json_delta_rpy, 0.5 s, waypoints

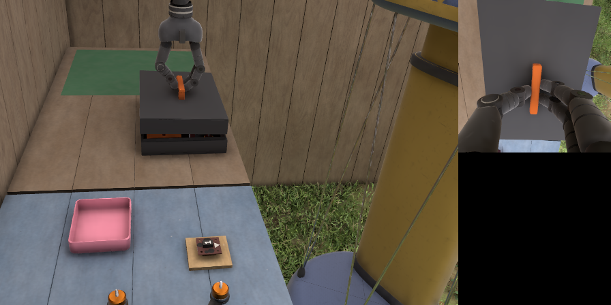R 530 -406 935, -1 1 -100, -93 36 1, 10, tips 0 -16 176, 15 17 178, -15 17 178. Base. Camera 1038 614 1412, -48 -71 -52, -85 52 7

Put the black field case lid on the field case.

{"arm": {"position": {"x": 0.9, "y": 0.8, "z": -5.6}, "rotation": {"roll": -0.4, "pitch": 0.1, "yaw": 0.0}, "grip": 0.00, "thumb": {"thumb_x": 0.0, "thumb_y": 22.0, "thumb_z": -10.0}, "index": {"index_x": 0.0, "index_y": -16.4, "index_z": -6.7}, "middle": {"middle_x": 0.0, "middle_y": -18.7, "middle_z": -7.7}}}
